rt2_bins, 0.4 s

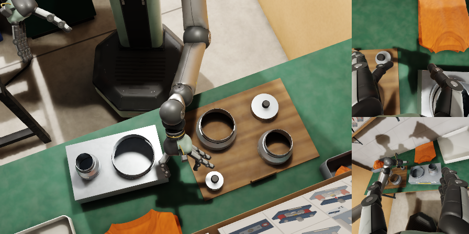R 482 -159 498, 66 57 -50, 44 -82 -37, 126, tips 0 -75 145, 23 74 147, 0 74 147, -23 74 147. L 769 235 167, 57 14 -81, 25 -97 1, 76, tips 0 48 145, 23 -98 133, 0 -46 147, -23 -98 133. Base. Camera 1100 238 1642, -33 -2 -94, -3 100 -1

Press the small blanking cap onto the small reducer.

0 128 128 128 128 128 128 0 128 128 128 128 128 128 128 128 128 128 128 128 132 195 108 129 129 152 101 128 128 128 128 128 128 128 128 128 128 128 128 128 128 128
